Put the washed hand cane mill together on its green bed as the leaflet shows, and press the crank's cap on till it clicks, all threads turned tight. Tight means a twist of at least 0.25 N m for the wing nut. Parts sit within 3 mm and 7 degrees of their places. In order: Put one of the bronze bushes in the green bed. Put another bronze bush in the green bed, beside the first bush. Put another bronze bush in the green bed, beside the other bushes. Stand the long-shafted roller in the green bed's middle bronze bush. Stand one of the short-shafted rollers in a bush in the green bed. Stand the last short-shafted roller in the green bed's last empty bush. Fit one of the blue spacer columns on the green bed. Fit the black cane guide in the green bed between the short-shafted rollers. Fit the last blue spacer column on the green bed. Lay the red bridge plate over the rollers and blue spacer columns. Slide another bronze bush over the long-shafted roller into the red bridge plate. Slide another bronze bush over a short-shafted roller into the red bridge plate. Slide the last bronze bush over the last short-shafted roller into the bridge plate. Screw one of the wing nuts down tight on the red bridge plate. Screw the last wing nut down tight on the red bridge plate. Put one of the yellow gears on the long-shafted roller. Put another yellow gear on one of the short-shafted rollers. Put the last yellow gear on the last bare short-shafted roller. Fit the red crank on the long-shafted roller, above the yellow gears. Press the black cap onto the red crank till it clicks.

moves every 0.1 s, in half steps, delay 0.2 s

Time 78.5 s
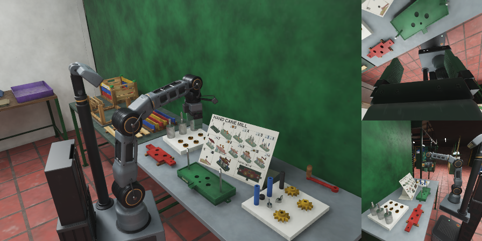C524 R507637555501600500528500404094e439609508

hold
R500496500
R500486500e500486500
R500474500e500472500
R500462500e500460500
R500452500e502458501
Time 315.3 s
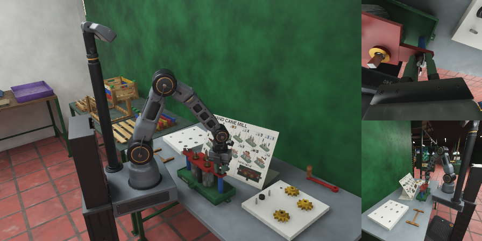C524 R534691534500600499589500455021e478578529

R498500499500606500490
R498500499498608499500
R498500499498608499500
R497500501500608500500
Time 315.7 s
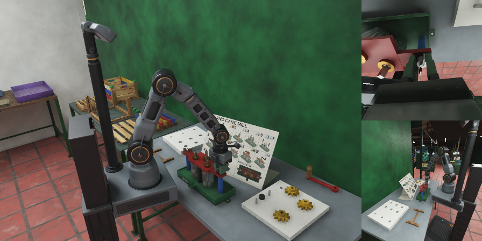C524 R534691534500600500565500424021e478578529

R497500501500608500500
R497500501500608500500
R499500502500608500500
R499500502500610500500
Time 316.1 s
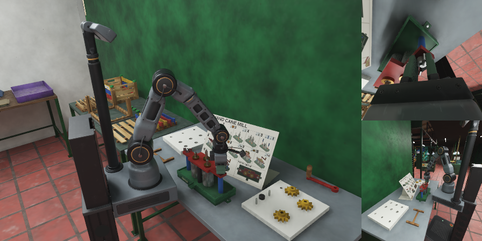C524 R534691534500600499483499401021e478578529

R499500502498610499500
R499500502498608499500
R499500502500608500500
R499500502501608498500
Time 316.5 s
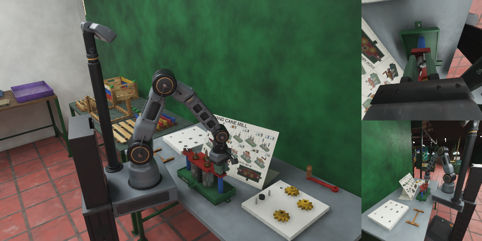C524 R534691533500600499418500443021e478578529

R499500502499608497500
R499500502498608499500
R499500502500608500500
R501500503501608498500
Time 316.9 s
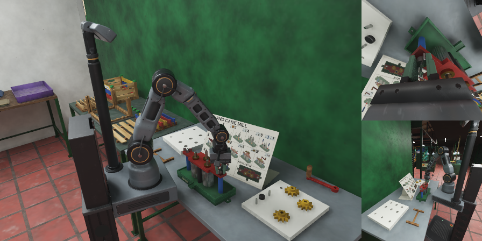C524 R534691533500600499401500517021e477578529

R501500503501608498500
R501498503498600499535
R501498503498564499500
R502498501500526500500
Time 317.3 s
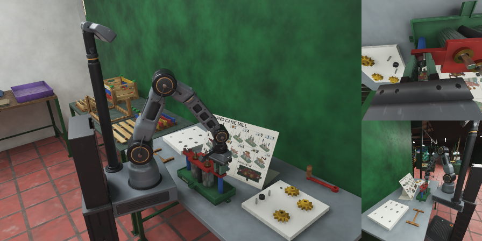C524 R534691533500600500442500581021e478578529

R500500500
hold
hold
hold
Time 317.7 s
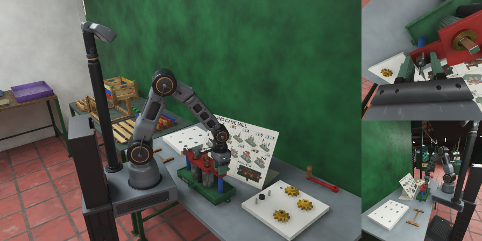C524 R534691534500600499468501595042e478578529

hold
R500500500500492500500
R500500500500454500500
R500500500500412500500
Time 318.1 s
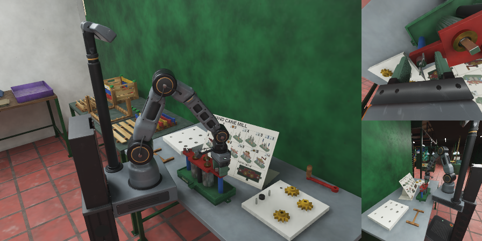C524 R534691534500600499467501595056e478578529

R500498500502390501500
R500498500502386501500
R500500500502386501500
R500500500500386500500
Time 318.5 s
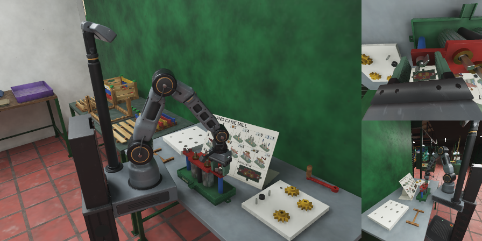C524 R534691534500600499424500565056e477578529

R500500500500386500500
R500500500502386501500
R500500500502386501500
R502500501502386501500
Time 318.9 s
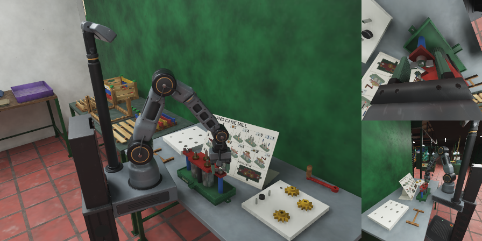C524 R534691534500600499401500488056e477577529

R500500500500386500500
R500500500500386500500
R500500500500386500500
R500500500499386502500
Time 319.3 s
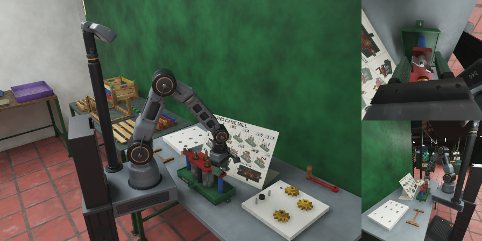C524 R534691534500600500442500418056e477577529

R500500500499386502500
R500500500502386501500
R500500500502386501500
R501500498500386500500
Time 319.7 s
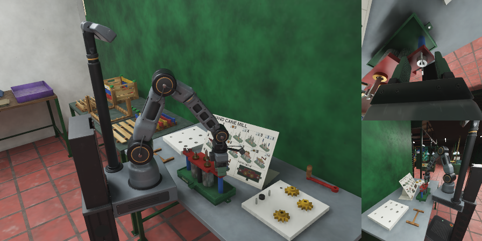C524 R534691534500600499522499402056e477577529

R500500500500386500500
R500500500499388502500
R500500500501388503500
R500500500502386501500
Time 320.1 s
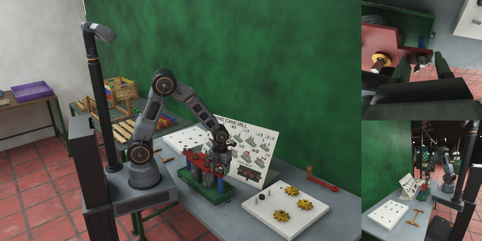C524 R534691534500600500587499450056e477577529

R500500500502386501500
R500500500500386500500
R500500500500386500500
R500500500500386500500
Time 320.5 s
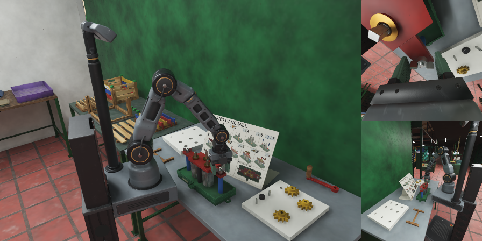C524 R534691534500600500595500530056e478578529

R500498500502386501500
R500500500502394501460
R501500498500430500460
R500500500500472500460
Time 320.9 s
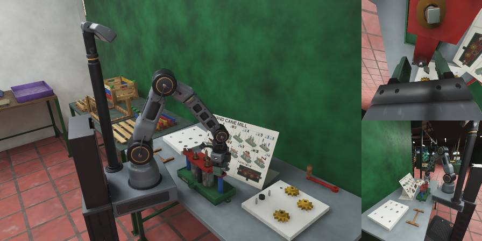C524 R534691534500600499542501591056e477578529

hold
R500500500500500500461
hold
hold
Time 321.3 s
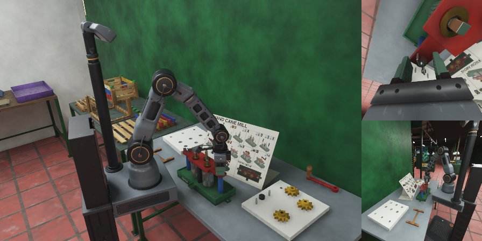C524 R534691534500600499512500599043e477578529

hold
hold
R500500500500546500500
R500500500500592500500
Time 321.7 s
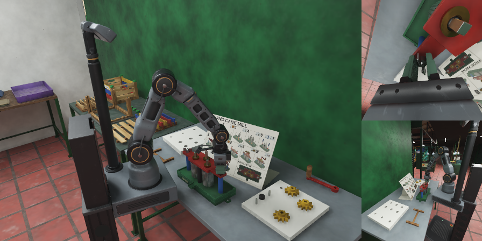C524 R534691534500600499512501599022e477578529

R500500500498612499500
R500500500498614499500
R500500500498616499500
R500500500500616500500
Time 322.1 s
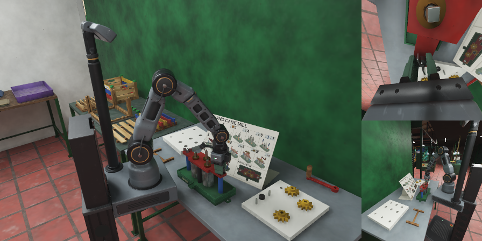C524 R534691534500600499560501580022e478578529

R500500500500614500500
R500500500500614500490
R500500500498614499500
R500500500498614499500
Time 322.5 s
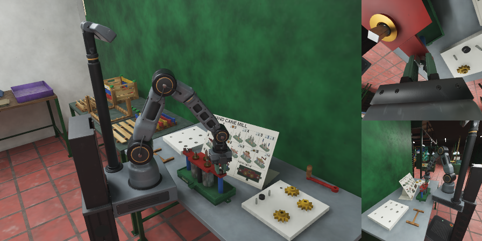C524 R534691534500600499598500519021e478578529

R500500500498614499500
R500500500501614498500
R499500502501614498500
R499500502500616500500
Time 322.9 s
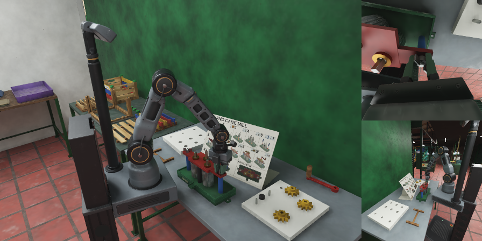C524 R534691534500600499574500432020e478578529

R499500502500616500500
R499500502498614499500
R499500502498614499500
R499500502500614500500
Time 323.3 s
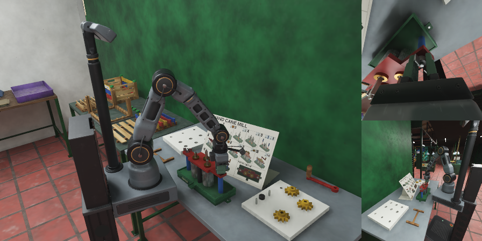C524 R534691534500600500499500400020e477578529

R499500502500614500500
R499500502500614500500
R499500502498614499500
R499500502498616499500
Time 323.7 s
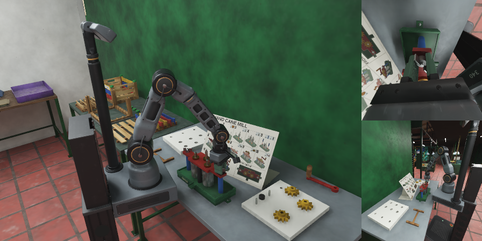C524 R534691534500600499426500433020e477578529

R499500502499616497500
R499500502501614498500
R499500502500614500500
R499500502500614500500
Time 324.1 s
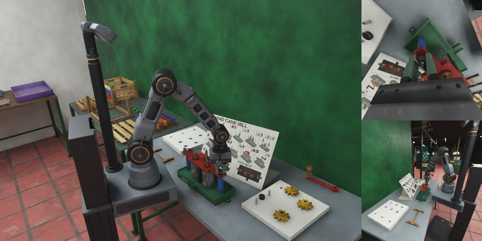C524 R534691533500600499401500511020e477578529

R499500502498614499500
R499500502498608499536
R499500502500568500500
R499500502500526500500
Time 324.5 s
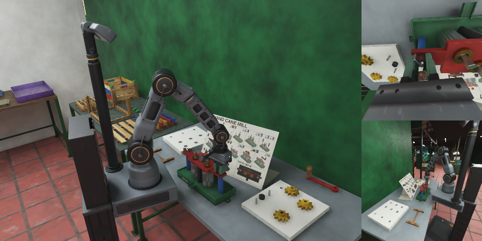C524 R534691534500600499441501580020e477578529

hold
hold
hold
hold
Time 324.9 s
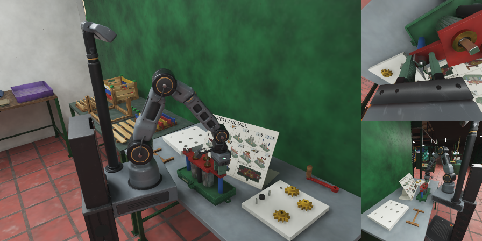C524 R534691534500600499468501595037e478578529

hold
R501500498500492500500
R501500498500454500500
R500500500500412500500
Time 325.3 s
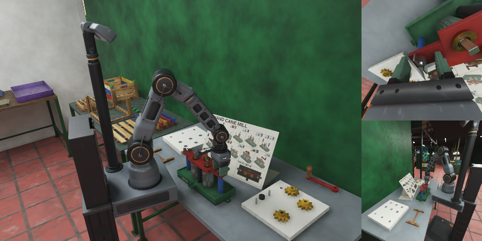C524 R534691534500600499467501595056e477578529

R500500500502392501500
R500500500502388501500
R500500500502386501500
R500500500500386500500
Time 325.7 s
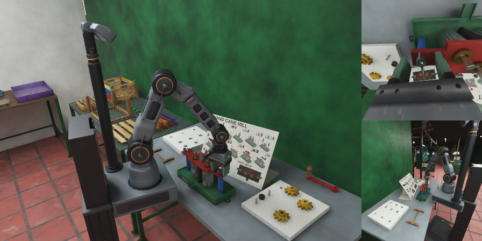C524 R534691534500600499424501566056e477578529

R500498500500388500500
R500500500502388501500
R500500500502386501500
R500500500500386500500
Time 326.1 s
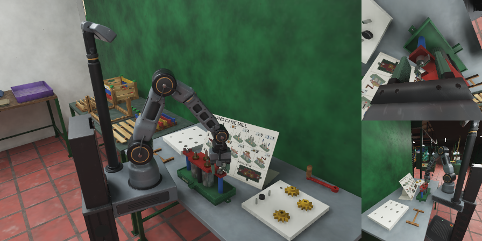C524 R534691534500600499401500489056e477577529

R500500500500388500500
R500500500499388502500
R500500500499386502500
R500500500502386501500
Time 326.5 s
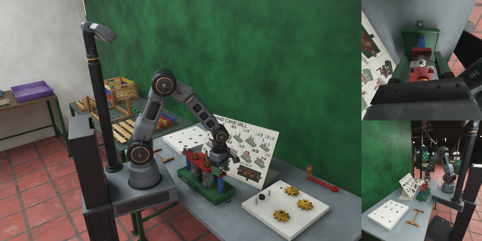C524 R534691534501600500441500419056e477577529

R500500500502388501500
R501500498500388500500
R502500501500386500500
R500500500501386503500
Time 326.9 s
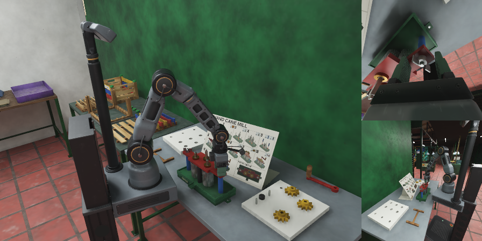C524 R534691534500600500519500402056e477578529

R500500500501386503500
R500500500500388500500
R500500500500388500500
R500500500500386500500
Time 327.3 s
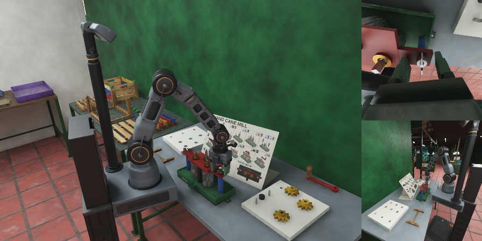C524 R534691534500600500585500448056e478578529

R500500500502386501500
R500500500502386501500
R500498500500388500500
R500500500500388500500
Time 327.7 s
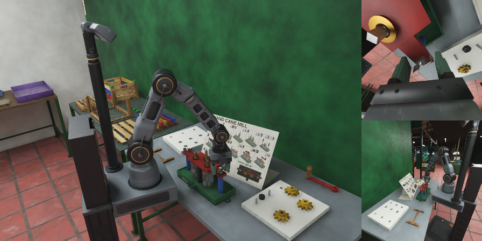C524 R534691534500600499596500527056e478578529

R500500500500388500500
R500500500502394501460
R500500500502430501460
R500500500500472500460
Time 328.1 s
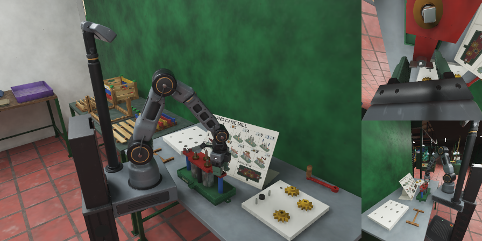C524 R534691534500600499546501589056e477578529

R500500500500496500460
R500500500500500500467
hold
hold
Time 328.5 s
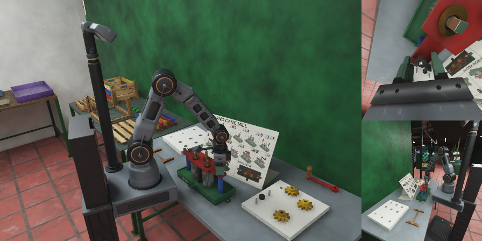C524 R534691534500600500516500599038e477578529

hold
hold
R502500501498542499491
R502500501498584499500
